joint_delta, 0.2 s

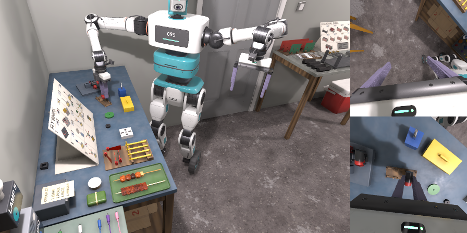R joints 91 80 -115 122 -103 70 -112, 338 -360 64, 0 0 -100, 41 91 0, 25. L joints 6 109 6 104 112 -97 16, 350 472 324, 0 0 -100, 0 -100 0, 128. Torso joints 393. Base. Camera 1355 487 871, -75 -27 -60, -37 93 5

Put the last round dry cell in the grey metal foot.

R515590516527509533447475 L501500500500500500500500 B500500500
